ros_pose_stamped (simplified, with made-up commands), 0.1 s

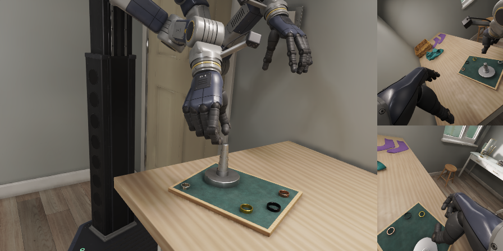R 590 -229 132, 28 18 -94, 39 -92 -6, 22, tips 16 21 106, 17 73 107, 6 44 74, -10 40 66, -22 38 59. L 548 69 260, 3 -10 -99, -91 41 -7, 96, tips 15 12 123, 21 -106 124, 4 -106 125, -13 -107 122, -28 -104 102. Base. Camera 888 -683 323, -62 73 -29, 75 66 6
right_pose: {position: {x: 0.5905, y: -0.2291, z: 0.1322}, orientation: {x: -0.967, y: -0.190, z: -0.158, w: 0.060}}
right_gripper: {position: 0.0221}
right_thumb: {thumb_x: 0.0163, thumb_y: 0.0212, thumb_z: 0.1060}
right_index: {index_x: 0.0166, index_y: 0.0729, index_z: 0.1071}
right_middle: {middle_x: 0.0063, middle_y: 0.0437, middle_z: 0.0745}
right_ring: {ring_x: -0.0099, ring_y: 0.0402, ring_z: 0.0664}
right_little: {little_x: -0.0216, little_y: 0.0385, little_z: 0.0595}
left_pose: {position: {x: 0.5476, y: 0.0692, z: 0.2599}, orientation: {x: 0.541, y: -0.839, z: 0.051, w: 0.012}}
left_gripper: {position: 0.0960}
left_thumb: {thumb_x: 0.0150, thumb_y: 0.0120, thumb_z: 0.1231}
left_index: {index_x: 0.0211, index_y: -0.1056, index_z: 0.1242}
left_middle: {middle_x: 0.0040, middle_y: -0.1062, middle_z: 0.1253}
left_ring: {ring_x: -0.0126, ring_y: -0.1069, ring_z: 0.1215}
left_little: {little_x: -0.0282, little_y: -0.1044, little_z: 0.1022}
base: {forward: 0.0000, left: 0.0000, turn_left: 0.000}

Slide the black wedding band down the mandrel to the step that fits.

right_pose: {position: {x: 0.6264, y: -0.2150, z: 0.1086}, orientation: {x: -0.946, y: -0.268, z: -0.171, w: 0.061}}
right_gripper: {position: 0.0225}
right_thumb: {thumb_x: 0.0163, thumb_y: 0.0209, thumb_z: 0.1060}
right_index: {index_x: 0.0161, index_y: 0.0731, index_z: 0.1070}
right_middle: {middle_x: 0.0063, middle_y: 0.0437, middle_z: 0.0747}
right_ring: {ring_x: -0.0100, ring_y: 0.0403, ring_z: 0.0666}
right_little: {little_x: -0.0214, little_y: 0.0384, little_z: 0.0594}
left_pose: {position: {x: 0.5478, y: 0.0688, z: 0.2598}, orientation: {x: 0.541, y: -0.839, z: 0.051, w: 0.012}}
base: {forward: -0.0001, left: 0.0001, turn_left: 0.000}
